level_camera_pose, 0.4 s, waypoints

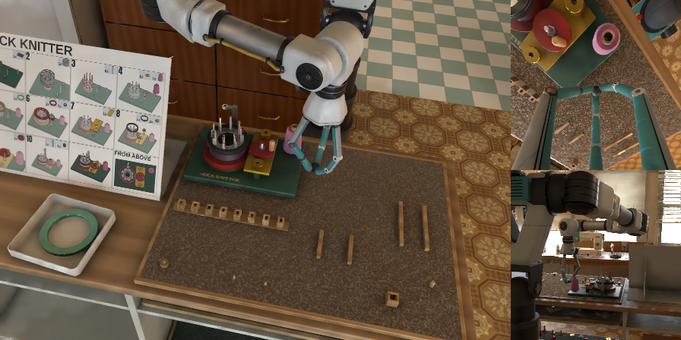R 158 724 705, 0 100 -1, 99 0 12, 11, tips 0 -11 198, 12 7 199, -10 5 199. Base. Camera 1583, 3 72 69, 100 -4 0
R540681426500600499599500512011t500500500i500500500m500500500 B500500500

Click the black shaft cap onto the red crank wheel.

R519667434500600500599500512000t500513495i481488492m518491493
